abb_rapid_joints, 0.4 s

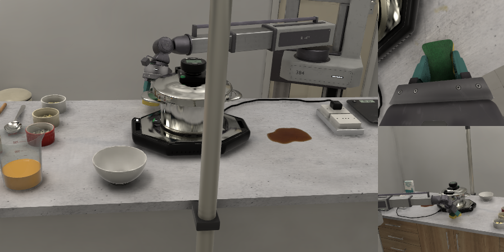R joints 50 169 161 25 -69 -52, 617 -564 68, 53 -3 -85, -5 -100 0, 48. Torso joints 653. Base. Camera 2171 -43 703, -88 -21 -42, -25 97 4
MoveAbsJ [49.9,168.9,161.5,24.5,-68.9,-51.7], vmax, fine, tool0;
g_MoveTo 47.9;
Set_torso [653.1];
Set_base [0.0,0.0,0.0];

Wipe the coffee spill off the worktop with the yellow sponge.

MoveAbsJ [47.6,120.7,113.5,23.0,-70.0,-50.9], vmax, fine, tool0;
g_MoveTo 46.6;
Set_base [0.1,-0.2,0.0];
